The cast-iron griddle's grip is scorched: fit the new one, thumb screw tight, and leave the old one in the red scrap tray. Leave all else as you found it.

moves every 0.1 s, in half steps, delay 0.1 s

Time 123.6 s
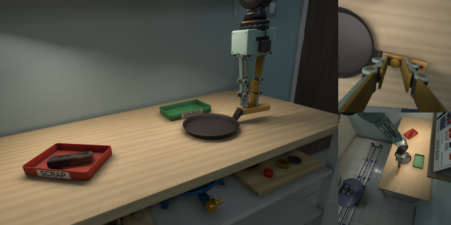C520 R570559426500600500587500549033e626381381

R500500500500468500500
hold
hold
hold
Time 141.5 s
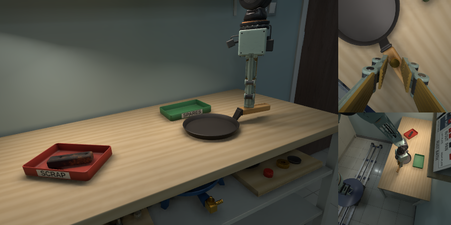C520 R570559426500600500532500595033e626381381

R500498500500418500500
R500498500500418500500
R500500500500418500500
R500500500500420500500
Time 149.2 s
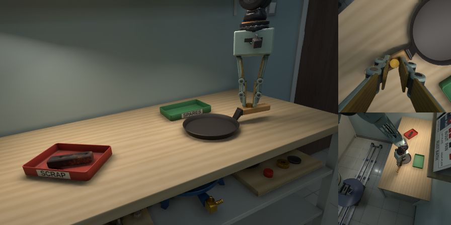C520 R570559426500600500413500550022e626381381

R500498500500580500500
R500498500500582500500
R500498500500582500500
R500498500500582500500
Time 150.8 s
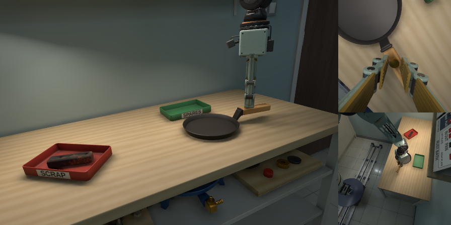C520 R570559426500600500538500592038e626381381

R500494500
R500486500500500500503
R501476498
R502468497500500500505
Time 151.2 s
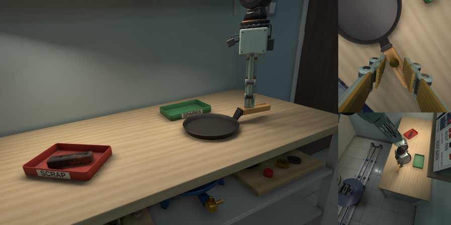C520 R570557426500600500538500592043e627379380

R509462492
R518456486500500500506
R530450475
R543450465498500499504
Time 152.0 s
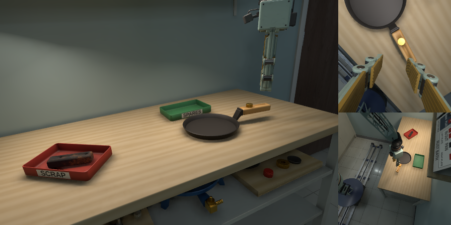C520 R581539416499600501538500592058e638360371

R508492493
R502498497497500498503
R500502500498500499503
R502502501498500499503
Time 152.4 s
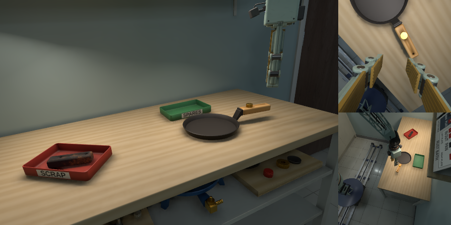C520 R583538415500600500538500592061e639359370

hold
R500500500
hold
hold
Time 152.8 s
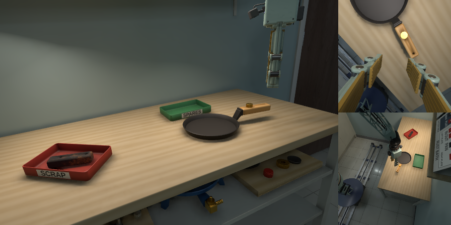C520 R583538415500600500538500592061e639359370

hold
hold
hold
R500502500
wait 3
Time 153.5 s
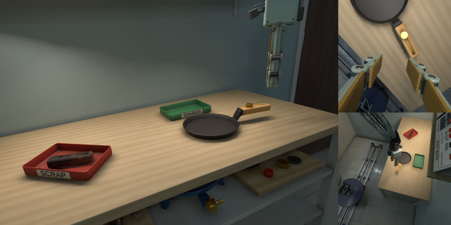C520 R583538415500600500538500592061e639359371

hold
hold
hold
hold
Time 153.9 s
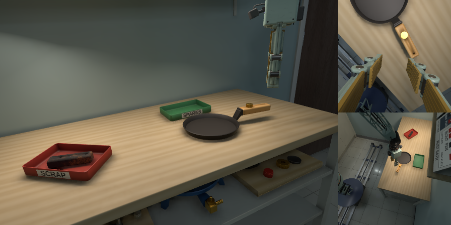C520 R583538415500600500538500592061e639359371

hold
hold
hold
hold
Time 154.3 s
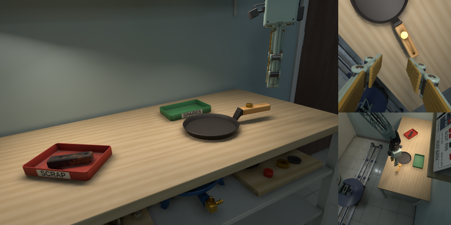C520 R583538415500600500538500592061e639359371

done
